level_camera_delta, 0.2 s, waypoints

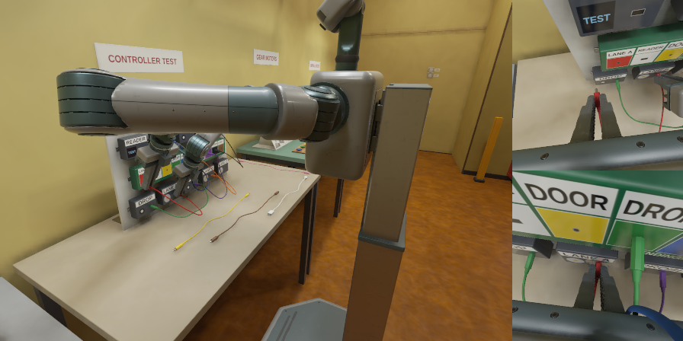R -332 489 1030, -44 86 24, 48 0 88, 10. L -372 365 834, -44 87 24, 48 0 88, 10. Base. Camera 564, 0 35 94, 100 -1 0

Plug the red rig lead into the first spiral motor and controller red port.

R501499500500500500515 L500500500500500500490 B500500500
